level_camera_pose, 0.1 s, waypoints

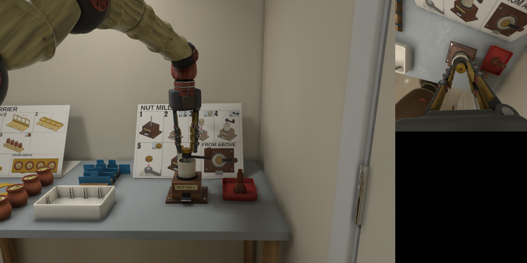R -41 269 879, 0 100 0, 95 0 30, 33. Camera 444, 0 25 97, 100 2 0
R490567470500600500595500530033

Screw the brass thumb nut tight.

R490567469500600500553500585033
